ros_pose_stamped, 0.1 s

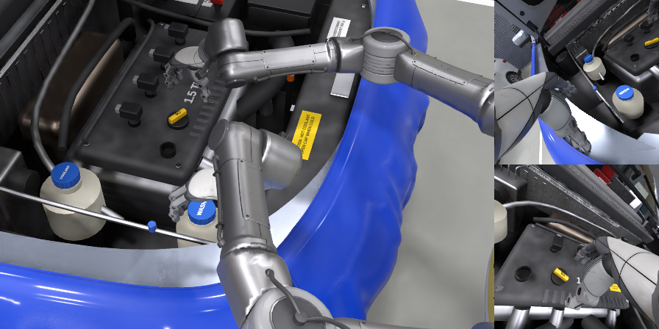R 845 -387 950, 1 0 -100, 94 -34 1, 80, tips 11 3 134, 25 100 135, 7 99 135, -11 99 132. L 643 24 1066, 0 0 -100, -100 0 0, 104, tips 9 10 133, 25 -112 135, 6 -113 135, -11 -113 131. Camera 399 683 2029, 17 -63 -76, -96 -28 1
right_pose: {position: {x: 0.8446, y: -0.3869, z: 0.9497}, orientation: {x: 0.820, y: 0.573, z: 0.003, w: 0.004}}
right_gripper: {position: 0.0801}
right_thumb: {thumb_x: 0.0108, thumb_y: 0.0031, thumb_z: 0.1339}
right_index: {index_x: 0.0247, index_y: 0.0996, index_z: 0.1355}
right_middle: {middle_x: 0.0066, middle_y: 0.0992, middle_z: 0.1354}
right_ring: {ring_x: -0.0113, ring_y: 0.0987, ring_z: 0.1316}
left_pose: {position: {x: 0.6426, y: 0.0237, z: 1.0655}, orientation: {x: 0.707, y: -0.707, z: -0.002, w: 0.001}}
left_gripper: {position: 0.1037}
left_thumb: {thumb_x: 0.0088, thumb_y: 0.0099, thumb_z: 0.1331}
left_index: {index_x: 0.0249, index_y: -0.1125, index_z: 0.1348}
left_middle: {middle_x: 0.0065, middle_y: -0.1125, middle_z: 0.1353}
left_ring: {ring_x: -0.0114, ring_y: -0.1132, ring_z: 0.1313}

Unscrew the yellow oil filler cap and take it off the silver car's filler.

right_pose: {position: {x: 0.8407, y: -0.3859, z: 0.9525}, orientation: {x: 0.819, y: 0.573, z: 0.001, w: -0.001}}
right_gripper: {position: 0.0795}
right_thumb: {thumb_x: 0.0103, thumb_y: 0.0024, thumb_z: 0.1340}
right_index: {index_x: 0.0247, index_y: 0.0990, index_z: 0.1355}
right_middle: {middle_x: 0.0068, middle_y: 0.0988, middle_z: 0.1354}
right_ring: {ring_x: -0.0112, ring_y: 0.0988, ring_z: 0.1315}
left_pose: {position: {x: 0.6430, y: 0.0239, z: 1.0652}, orientation: {x: 0.707, y: -0.707, z: -0.001, w: 0.000}}
